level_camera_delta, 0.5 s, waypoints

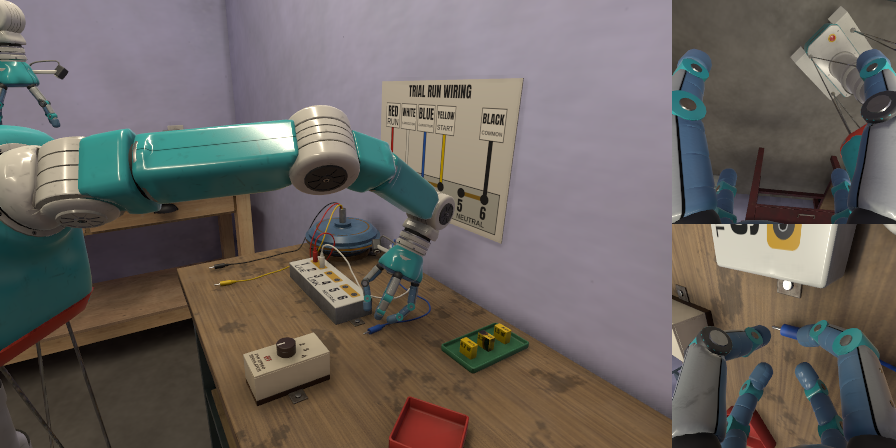R 78 400 654, -44 85 -29, 89 37 -28, 32, tips 0 -23 124, 23 0 124, 0 22 123, -22 0 123. L -692 71 920, 0 100 0, 99 0 -14, 126, tips 0 73 123, 73 0 123, 0 -73 123, -73 0 123. Base. Camera 443, 0 33 94, 100 1 0

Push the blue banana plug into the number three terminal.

R492526498496500505501i500500500m500501500r501500500 L500500500 B500500500
